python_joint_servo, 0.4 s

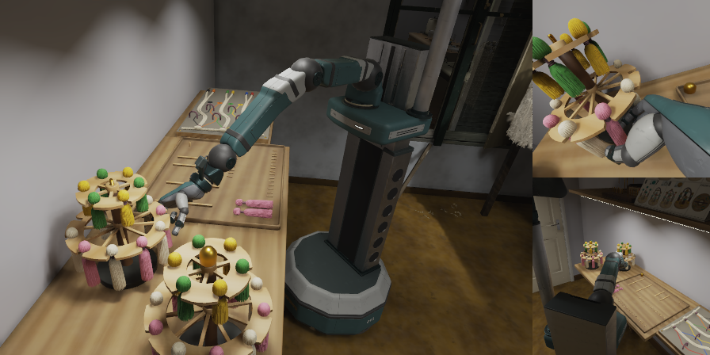R joints -12 76 50 -1 87, 879 213 85, 49 72 -49, 68 -67 -31, 20, tips 15 22 124, 15 71 125, 7 44 70. Torso joints 708. Base. Camera 1049 901 658, -47 -72 -51, -85 52 6
arm.servo_j([-0.214, 1.322, 0.877, -0.016, 1.511])
arm.gripper.move(0.020)
arm.move_thumb(0.015, 0.022, 0.124)
arm.move_index(0.015, 0.071, 0.125)
arm.move_middle(0.007, 0.044, 0.070)
torso.move(0.708)
base.move(0.000, 0.000, 0.000)

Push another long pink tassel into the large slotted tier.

arm.servo_j([-0.206, 1.293, 0.934, -0.038, 1.511])
arm.gripper.move(0.021)
arm.move_thumb(0.016, 0.022, 0.124)
arm.move_middle(0.007, 0.044, 0.074)
